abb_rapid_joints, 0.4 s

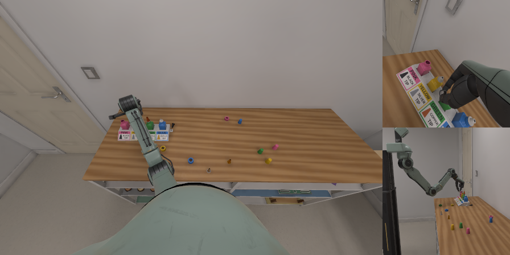R joints -36 36 95 -5 -95 6, 627 393 154, -1 0 -100, 89 46 -1, 1, tips 19 41 149, 22 69 150, 8 55 76, -13 51 67. Torso joints 663. Base. Head 5 50. Camera 107 6 758, 64 5 -77, 8 -100 0
MoveAbsJ [-35.5,35.7,95.4,-4.8,-94.7,6.1], vmax, fine, tool0;
g_MoveTo 1.1;
Set_thumb [19.4,41.3,148.8];
Set_index [21.5,68.5,150.4];
Set_middle [8.5,54.5,75.7];
Set_ring [-13.4,51.4,67.2];
Set_torso [662.7];
Set_base [0.0,0.0,0.0];
Set_head [4.6,50.4];

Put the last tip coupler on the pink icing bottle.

MoveAbsJ [-40.5,45.4,76.9,-7.4,-85.8,10.2], vmax, fine, tool0;
g_MoveTo 0.0;
Set_thumb [20.5,51.6,145.1];
Set_index [23.2,57.8,146.7];
Set_middle [8.5,54.6,75.7];
Set_ring [-13.4,50.6,67.7];
Set_head [4.7,50.4];
